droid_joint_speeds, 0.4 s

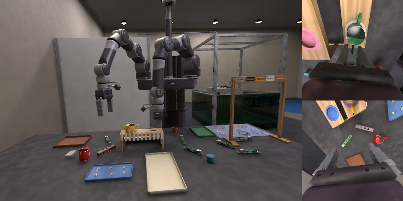R joints 2 50 9 87 1 34 76, 514 -203 196, -1 1 -100, 98 20 -1, 94. L joints -27 42 49 83 -14 7 146, 355 46 66, 0 3 -100, -96 -27 -1, 28. Torso joints 851. Base. Camera 1123 322 352, -91 -38 -13, -38 92 -3

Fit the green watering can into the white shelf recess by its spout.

[0.00, 0.00, 0.00, 0.00, 0.00, 0.00, 0.00, 0.00, 0.00, -0.54, -0.13, 0.46, 0.21, 0.20, -0.22, 0.09, 0.000, 0.000, 0.000, 0.000]
